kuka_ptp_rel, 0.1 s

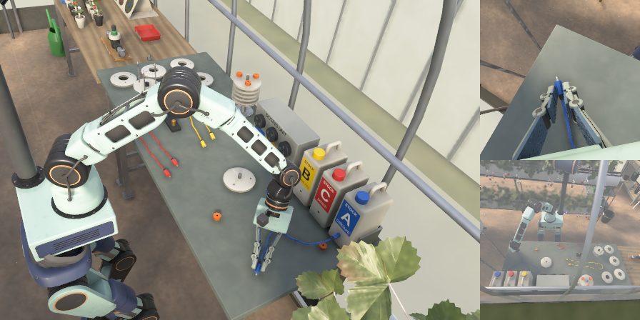R joints 26 45 -5 88 -25 57 123, 427 -359 45, -32 -30 -90, -68 73 0, 13. Torso joints 366. Base. Camera -19 -807 1015, 43 59 -68, 86 -49 11

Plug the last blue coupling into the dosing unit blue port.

PTP_REL {A1 -1.30, A2 -2.68, A3 0.76, A4 1.42, A5 -1.03, A6 0.26, A7 -2.55}
GRIP(6.5)
